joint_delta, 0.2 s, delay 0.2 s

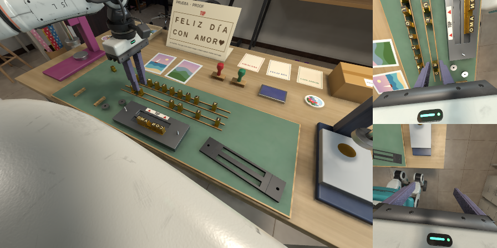R joints 169 70 -125 117 -49 115 -131, 270 -336 1039, 0 0 -100, 0 -100 0, 128. L joints 115 80 -110 105 -85 94 121, 399 438 827, 0 0 -100, -99 -12 0, 30. Torso joints 217. Base. Head 35 53. Camera 131 43 1178, 49 35 -80, 58 -82 0

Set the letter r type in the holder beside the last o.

L478504492504487472498500 B500500500
